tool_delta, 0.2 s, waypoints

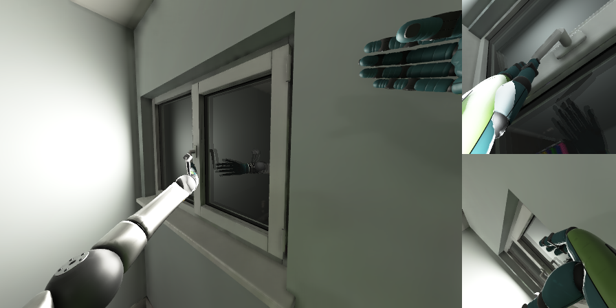R 185 -113 190, -90 -11 43, 44 -31 84, 96, tips 15 -12 123, 21 106 124, 4 106 125, -13 107 122, -28 104 102. L -125 155 766, 63 3 77, 78 -3 -63, 30, tips 56 -104 74, 27 -144 96, 4 -154 101, -17 -145 97, -40 -121 88. Camera 1518, 0 8 100, 100 0 0

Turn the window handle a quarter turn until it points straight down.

R500501501500500500500 L500500500499500500499t501500500i500501501m500500500r500500500l499498497
